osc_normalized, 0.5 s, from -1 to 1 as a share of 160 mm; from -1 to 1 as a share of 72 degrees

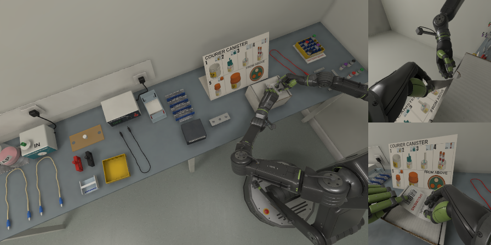R 568 -35 127, -2 69 -72, 100 2 -1, 10, tips 15 34 124, 24 60 125, 7 59 125, -10 40 66, -21 39 59. L 565 41 152, 79 -46 -40, -4 60 -80, 0, tips 16 -42 124, 17 -53 125, 7 -45 63, -11 -43 56, -22 -41 51. Base. Camera 174 678 1183, 36 -11 -93, -38 -92 -4

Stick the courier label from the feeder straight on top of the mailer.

[-0.001, -0.002, -0.025, 0.000, 0.000, 0.000, 0.77, 0.000, 0.000, 0.000, 0.000, 0.000, 0.000, -0.008, 0.006, 0.006, 0.000, 0.000, 0.000, 0.000, 0.000, 0.000, 0.000, 0.000, 0.000, 0.000, 0.000, 0.000, 1.00, 0.000, 0.000, 0.000, 0.000, 0.000, 0.000, 0.000, 0.000, 0.000, 0.000, 0.000, 0.000, 0.000, 0.000, 0.000, 0.000, 0.000, 0.000]
